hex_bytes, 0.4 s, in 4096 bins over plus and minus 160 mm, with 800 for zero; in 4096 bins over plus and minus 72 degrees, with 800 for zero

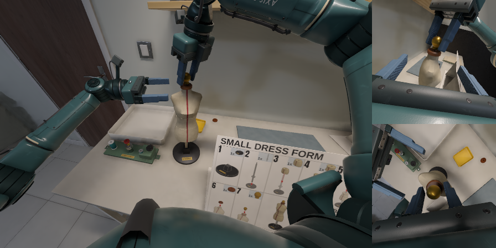R 1 153 395, -20 96 19, 70 0 72, 42. L -69 183 388, 100 1 8, 8 0 -100, 110. Base. Head -16 41. Camera 547, 0 66 75, 100 0 0

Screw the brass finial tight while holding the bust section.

8057FC7FC7F56967F79E3800800800800800800000800800800800800
